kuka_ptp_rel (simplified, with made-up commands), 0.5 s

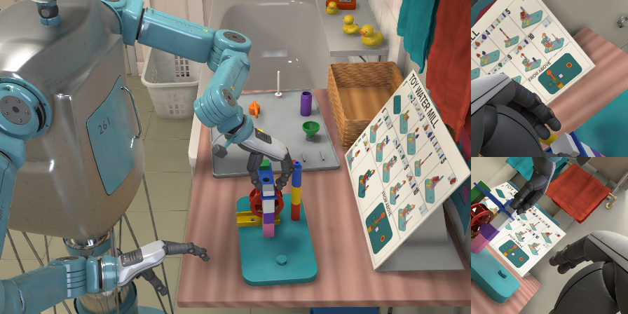R joints 46 73 -118 130 -79 -59 125, 310 -206 98, 60 30 -74, 66 34 67, 96, tips 15 -12 123, 21 106 124, 4 106 125. L joints 74 12 -84 104 34 -103 99, 459 6 171, 1 -1 -100, -97 -25 0, 29, tips 15 -24 125, 21 -67 126, 3 -68 125. Torso joints 398. Base. Camera 578 -925 930, -16 79 -59, 98 18 -4

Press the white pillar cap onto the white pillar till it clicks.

R: PTP_REL {A1 0.04, A2 -0.04, A3 0.03, A4 0.00, A5 0.10, A6 0.04, A7 -0.04}
L: PTP_REL {A1 -0.24, A2 0.73, A3 0.12, A4 -3.66, A5 -0.38, A6 3.27, A7 -3.07}
L: GRIP(30.1)
L: SET_thumb({thumb_x 0.6, thumb_y -1.2, thumb_z 0.0})
L: SET_index({index_x 0.0, index_y -0.1, index_z -1.0})
L: SET_middle({middle_x 1.0, middle_y 0.1, middle_z 0.0})
